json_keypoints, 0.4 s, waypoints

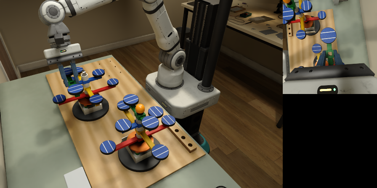R 615 158 1082, 2 41 -91, 100 -4 0, 25. Camera 708 792 1508, -39 -67 -63, -87 50 0
{"arm": {"points": [612.5, 108.9, 1191.9, 592.3, 158.5, 1082.2, 637.0, 156.9, 1082.4]}}

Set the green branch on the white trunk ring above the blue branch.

{"arm": {"points": [563.6, 40.7, 1228.7, 557.5, 90.4, 1119.2, 577.4, 88.6, 1119.1]}}
